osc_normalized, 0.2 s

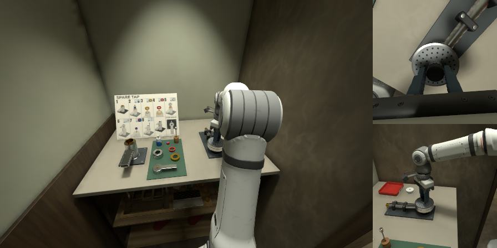R 495 -239 950, -1 1 -100, 50 -87 -1, 34. Base. Camera 9 119 1369, 82 -29 -49, -34 -94 0

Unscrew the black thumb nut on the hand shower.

[-0.003, 0.000, 0.004, -0.001, 0.001, 0.216, 1.00, 0.000, 0.000, 0.000]
